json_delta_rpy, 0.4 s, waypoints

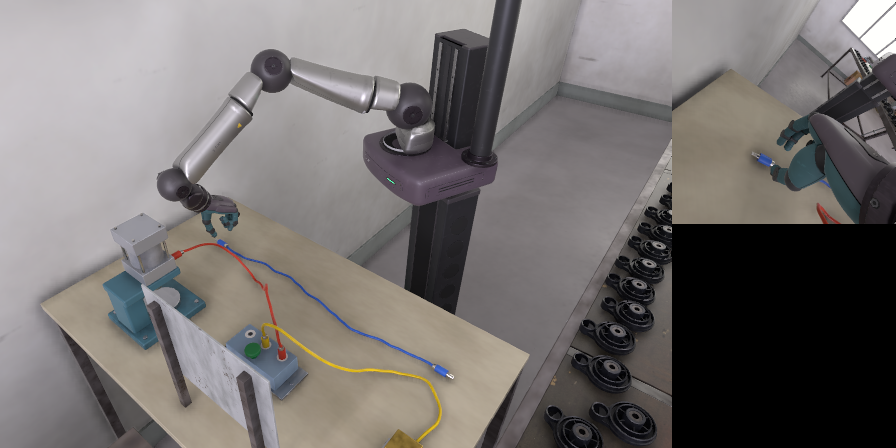R 559 -120 64, 2 -5 -100, -93 -37 0, 30, tips 15 24 124, 24 69 125, 6 69 126, -10 40 66, -21 39 60. Base. Camera 736 955 861, -35 -72 -60, -90 45 -1

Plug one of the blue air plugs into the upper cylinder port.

{"arm": {"position": {"x": -0.2, "y": 1.4, "z": -50.1}, "rotation": {"roll": 0.0, "pitch": 0.1, "yaw": 2.1}, "thumb": {"thumb_x": 0.7, "thumb_y": 0.2, "thumb_z": -0.1}, "index": {"index_x": -0.1, "index_y": 0.3, "index_z": 0.0}, "ring": {"ring_x": 0.0, "ring_y": -0.1, "ring_z": -0.3}, "little": {"little_x": -0.7, "little_y": 0.1, "little_z": -0.4}}}
